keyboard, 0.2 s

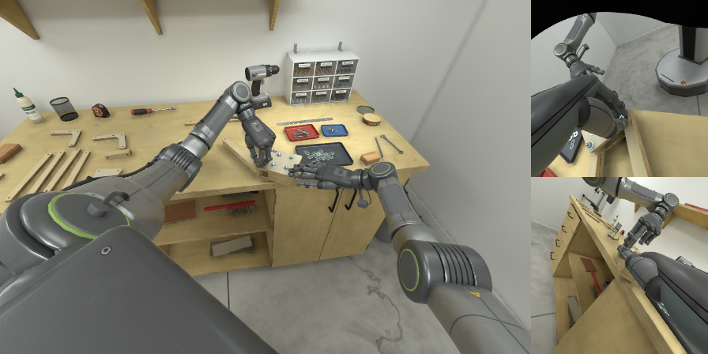R 175 634 564, -33 92 20, -80 -39 46, 27, tips 66 123 89, 30 164 123, 5 172 131, -20 166 123, -47 145 104. L -27 568 664, 1 100 0, -72 0 70, 2, tips 19 -45 147, 28 -64 149, 7 -67 149, -12 -51 66, -26 -50 61. Camera 1544, 0 70 72, 100 0 0

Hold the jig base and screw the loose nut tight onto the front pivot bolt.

R> x15 L> x2 thumb 0 4 2 index 0 -1 1 middle 0 -2 1
